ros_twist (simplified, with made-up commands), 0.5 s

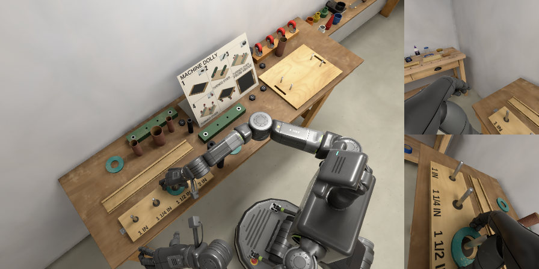R 574 168 36, 2 1 -100, 84 54 3, 81, tips 15 -1 124, 24 95 126, 6 94 125, -10 42 56, -22 42 51. L 447 394 312, 54 -18 -82, -53 -83 -17, 96, tips 15 12 123, 21 -106 124, 4 -106 125, -13 -107 122, -28 -104 102. Base. Camera 270 393 1200, 26 -39 -89, -86 -51 -3

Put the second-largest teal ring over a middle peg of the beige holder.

right_twist: {linear: {x: 0.006, y: -0.008, z: -0.008}, angular: {x: 0.00, y: 0.00, z: 0.00}}
right_gripper: {position: 0.094}
right_thumb: {thumb_x: 0.000, thumb_y: -0.010, thumb_z: 0.000}
right_index: {index_x: 0.000, index_y: 0.008, index_z: 0.000}
right_middle: {middle_x: 0.000, middle_y: 0.014, middle_z: 0.001}
right_ring: {ring_x: 0.000, ring_y: -0.003, ring_z: 0.013}
right_little: {little_x: 0.001, little_y: -0.005, little_z: 0.010}
left_twist: {linear: {x: 0.000, y: 0.000, z: 0.000}, angular: {x: 0.00, y: 0.00, z: 0.00}}
left_gripper: {position: 0.096}
left_thumb: {thumb_x: 0.000, thumb_y: 0.000, thumb_z: 0.000}
left_index: {index_x: 0.000, index_y: 0.000, index_z: 0.000}
left_middle: {middle_x: 0.000, middle_y: 0.000, middle_z: 0.000}
left_ring: {ring_x: 0.000, ring_y: 0.000, ring_z: 0.000}
left_little: {little_x: 0.000, little_y: 0.000, little_z: 0.000}
cmd_vel: {linear: {x: 0.000, y: 0.000}, angular: {z: 0.000}}
